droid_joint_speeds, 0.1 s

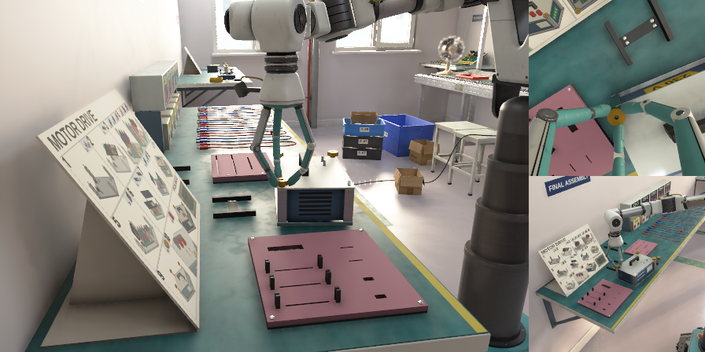R joints 77 9 -79 55 -106 89 25, 628 46 97, 0 0 -100, -94 -35 0, 18, tips 0 -16 199, 14 4 198, -12 10 198. Torso joints 419. Base. Camera 876 765 361, -27 -91 -32, -96 29 -1

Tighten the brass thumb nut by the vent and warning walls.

[0.00, -0.01, 0.00, -0.01, 0.00, 0.02, 0.16, 0.98, 0.000, 0.000, 0.000, -0.011, 0.010, -0.001, 0.000, 0.000, 0.000, 0.000, 0.000, 0.000, 0.00]
